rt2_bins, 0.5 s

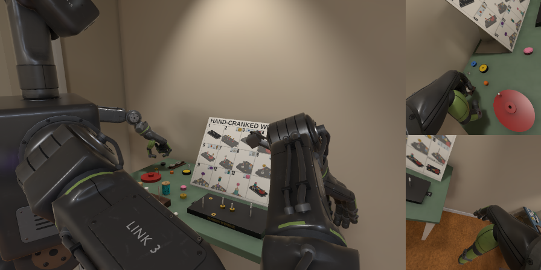R 433 -330 968, -1 0 -100, 100 1 -1, 96, tips 15 -12 123, 21 106 124, 4 106 125, -13 107 122, -28 104 102. L 447 473 871, -1 0 -100, -97 25 0, 15, tips 18 -26 106, 17 -68 108, 7 -44 74, -10 -40 66, -22 -39 59. Base. Camera 17 -589 1264, 52 82 -24, 85 -53 -1

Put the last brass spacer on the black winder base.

0 128 128 128 128 128 128 0 128 128 128 128 128 128 128 128 128 128 128 128 128 128 128 125 158 91 128 128 130 216 128 128 128 128 128 128 128 128 128 128 128 128 128 128 128 128 128 128
